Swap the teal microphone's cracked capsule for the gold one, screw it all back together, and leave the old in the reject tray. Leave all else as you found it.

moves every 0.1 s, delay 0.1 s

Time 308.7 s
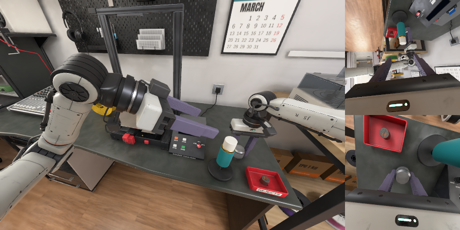C533 R575612337499600500402499517050e606539269 L522547310585548520477500597080e413569304

hold
R499483499500499500500
R497466498500497500500
R493454496500491500500
R490450493500486500500e498474498
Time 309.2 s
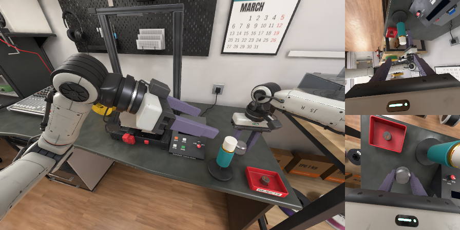C533 R574603337499600500401499513050e606536269 L522547310585548520477500597080e413569304

R489448492500484500500
R488448491500484500500 L501502500
R486449491499483500500 L506512503
R485452490499483500500 L511524505500500500505
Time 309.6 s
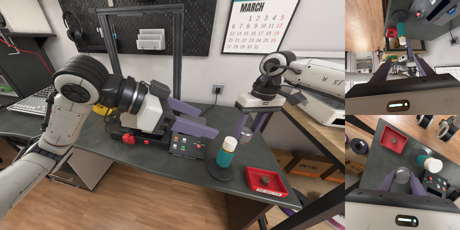C533 R569580333499600501401499489050e605525267 L523548311585548520477500597080e413569304

R480458486500483499500 L516534507
R474466482500483500500 L519540508500500500508
R467481478499484500500 L520542509
R465497476499485500500 L519541509
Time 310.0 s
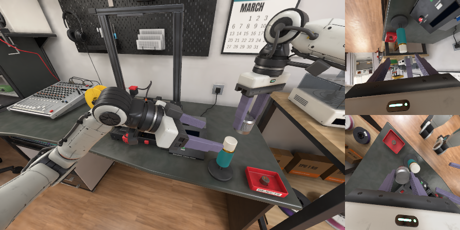C533 R559563326500600500407500463050e601517267 L530564314585548520477500597088e415578300

R475509483500490500500 L516534507
R488514491 L511524505
R496511497e502501499 L506512502
Re501499499
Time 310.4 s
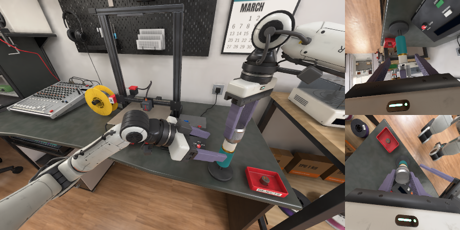C533 R550566320500600500412500452050e601517268 L536577316585548520477500597088e417586295

L500500500
hold
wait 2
L499499501
L499499502
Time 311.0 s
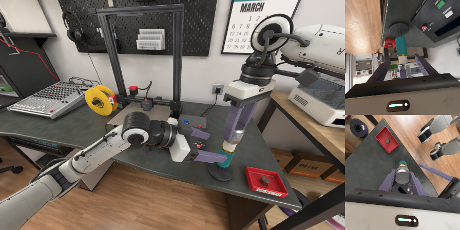C533 R549567320500600500412500453050e601517268 L537577316585548520477500597088e417587295

hold
hold
hold
R500501500 L509508500
